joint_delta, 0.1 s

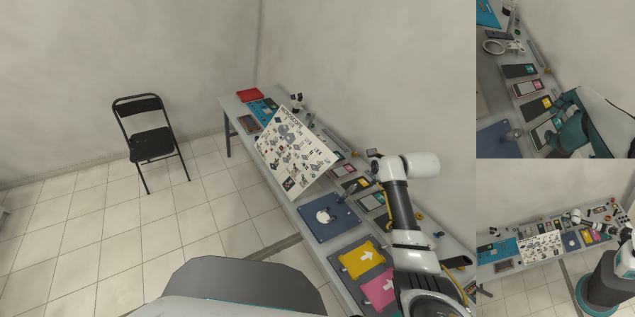R joints 17 35 90 17 -75 29, 507 -489 214, -1 0 -100, 87 -49 -1, 30, tips 15 24 124, 24 70 125, 6 70 125, -10 40 66, -22 39 59. Torso joints 443. Base. Camera 69 2 783, 65 7 -76, 10 -99 0

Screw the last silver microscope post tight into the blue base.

R517555439624566371500t501500500i500500500m500501500r500500500l500501500 B500500500
